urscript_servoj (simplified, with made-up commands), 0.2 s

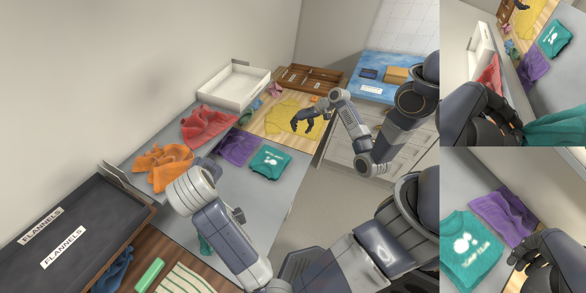R joints 35 7 10 103 28 -87 -51, 403 -379 233, 1 0 -100, 99 17 0, 40, tips 15 19 124, 21 74 125, 4 74 125, -13 75 122, -28 77 109. L joints 51 58 -36 95 78 -101 -71, 510 258 477, 46 3 -89, -7 100 0, 0, tips 15 -44 122, 21 -57 125, 4 -54 124, -13 -51 122, -27 -53 109. Torso joints 796. Base. Camera 250 497 978, 43 -56 -71, -84 -54 -8
right: servoj([0.6081, 0.1280, 0.1760, 1.8044, 0.4962, -1.5233, -0.8815])
right: rq_move(148)
right: set_thumb([0.015, 0.019, 0.124])
right: set_index([0.021, 0.074, 0.125])
right: set_middle([0.004, 0.074, 0.125])
right: set_ring([-0.013, 0.075, 0.122])
right: set_little([-0.028, 0.077, 0.109])
left: servoj([0.8850, 1.0043, -0.6307, 1.6593, 1.3556, -1.7552, -1.2430])
left: rq_move(255)
left: set_thumb([0.015, -0.044, 0.122])
left: set_index([0.021, -0.057, 0.125])
left: set_middle([0.004, -0.054, 0.124])
left: set_ring([-0.013, -0.051, 0.122])
left: set_little([-0.027, -0.053, 0.109])
set_torso([0.796])
set_base([0.000, 0.000, 0.0000])

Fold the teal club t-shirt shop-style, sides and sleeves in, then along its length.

right: set_ring([-0.013, 0.076, 0.122])
right: set_little([-0.027, 0.077, 0.109])
left: servoj([0.8861, 0.9389, -0.6616, 1.6580, 1.3176, -1.7349, -1.2693])
left: set_thumb([0.017, -0.052, 0.118])
left: set_index([0.020, -0.048, 0.122])
left: set_middle([0.004, -0.054, 0.123])
set_base([0.000, 0.000, 0.0002])
